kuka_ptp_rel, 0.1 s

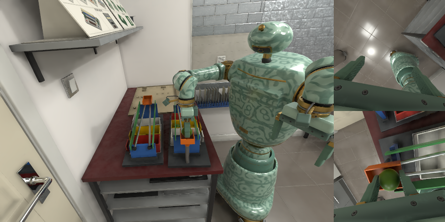R joints 102 8 -74 76 -134 117 56, 560 23 169, 8 15 -99, -46 -87 -17, 44. L joints 12 138 8 123 160 -84 53, 384 331 250, 1 0 -100, 0 -100 0, 110. Torso joints 239. Base. Camera 848 488 592, -35 -79 -50, -90 43 -6

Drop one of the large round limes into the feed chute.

R: PTP_REL {A1 -0.23, A2 0.75, A3 0.09, A4 1.23, A5 0.01, A6 0.10, A7 0.41}
R: GRIP(84.2)
